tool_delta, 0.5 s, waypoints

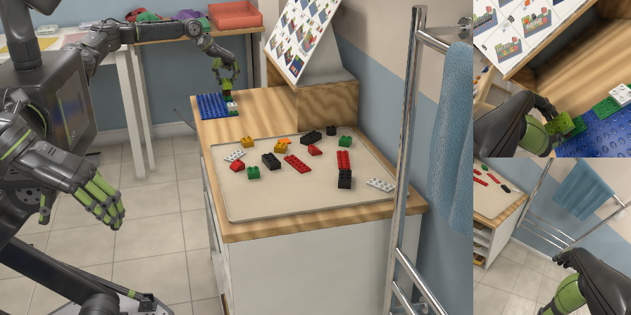R -273 436 658, 0 100 0, 100 0 -1, 96, tips 15 -12 123, 21 106 124, 4 106 125, -13 107 122, -28 104 102. L -77 609 1753, -2 100 1, -98 -1 -18, 25, tips 17 -25 124, 24 -65 125, 7 -65 124, -10 -43 56, -22 -42 51. Base. Camera 679, -3 47 88, 100 6 0

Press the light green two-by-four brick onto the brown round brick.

R500500500500500500500 L497500513501501503485t505459481i496522491m498519491r500501500l500500500 B500500500
